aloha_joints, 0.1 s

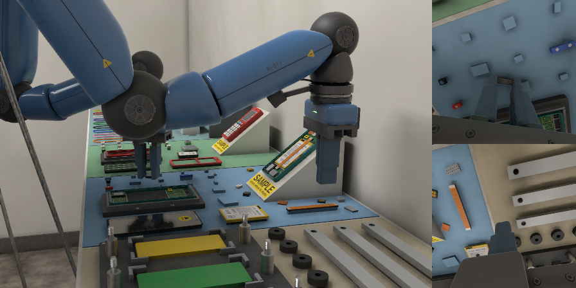R joints -2 25 89 0 -114 2, 569 -199 89, 0 0 -100, 0 -100 0, 0. L joints -24 -16 126 0 -110 -92, 304 113 25, 0 0 -100, 90 -45 0, 21. Torso joints 699. Base. Camera 224 -891 314, 22 95 -22, 97 -23 0
[-0.427, -0.279, 2.198, 0.003, -1.922, -1.604, 0.22, -0.034, 0.428, 1.555, -0.001, -1.985, 0.033, 0.00, 0.699, 0.000, 0.000, 0.000]

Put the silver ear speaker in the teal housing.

[-0.429, -0.282, 2.201, 0.001, -1.918, -1.944, 0.00, -0.034, 0.428, 1.556, -0.001, -1.985, 0.033, 0.00, 0.699, 0.000, 0.000, 0.000]
